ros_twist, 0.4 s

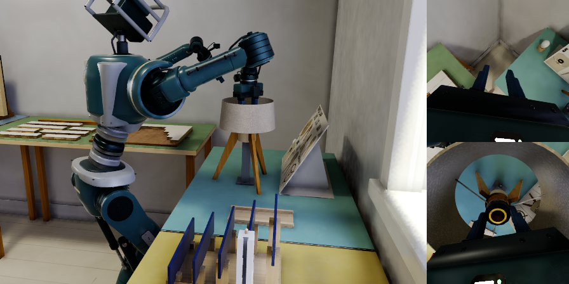R 426 -196 264, 1 0 -100, 100 7 0, 51. L 621 252 348, 63 -1 -78, -19 -97 -15, 38. Base. Camera -495 -1278 553, 56 79 -27, 82 -58 1

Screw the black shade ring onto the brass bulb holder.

right_twist: {linear: {x: 0.000, y: 0.000, z: -0.001}, angular: {x: 0.00, y: 0.01, z: -0.79}}
right_gripper: {position: 0.042}
left_twist: {linear: {x: 0.000, y: 0.000, z: 0.000}, angular: {x: 0.00, y: 0.00, z: 0.00}}
left_gripper: {position: 0.038}
cmd_vel: {linear: {x: 0.000, y: 0.000}, angular: {z: 0.000}}
